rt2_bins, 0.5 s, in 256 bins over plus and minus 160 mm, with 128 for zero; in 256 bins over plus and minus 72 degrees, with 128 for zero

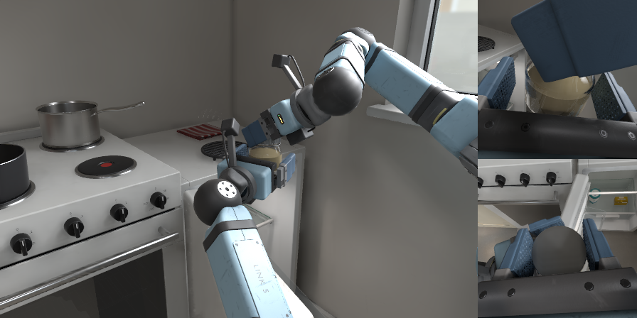R 490 -299 1085, 69 -47 -55, -56 -83 0, 58. L 482 -296 1031, -42 -90 11, -91 42 0, 94. Camera 476 389 1285, 8 -93 -35, -100 -9 1

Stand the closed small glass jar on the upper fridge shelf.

0 128 128 128 128 128 128 125 139 151 130 128 128 128 0
